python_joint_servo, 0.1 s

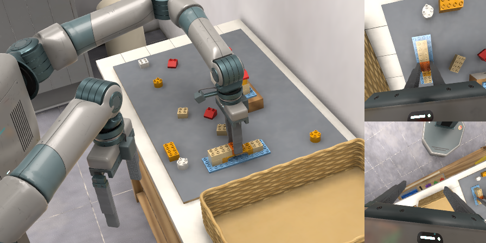R joints 114 39 -87 115 -65 98 -102, 493 -169 1039, 0 0 -100, 0 100 0, 128. L joints 100 47 -112 100 94 -75 85, 615 303 793, 0 0 -100, -56 83 0, 30. Torso joints 578. Base. Camera 967 -985 1931, -29 74 -61, 96 27 -13
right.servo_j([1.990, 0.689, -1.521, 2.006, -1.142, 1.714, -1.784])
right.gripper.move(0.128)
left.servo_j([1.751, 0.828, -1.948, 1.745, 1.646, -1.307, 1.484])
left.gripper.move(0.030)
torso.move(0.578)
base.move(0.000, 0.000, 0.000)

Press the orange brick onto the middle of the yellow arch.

right.servo_j([1.988, 0.686, -1.522, 2.000, -1.143, 1.715, -1.787])
left.servo_j([1.732, 0.825, -1.952, 1.737, 1.637, -1.292, 1.480])
left.gripper.move(0.020)
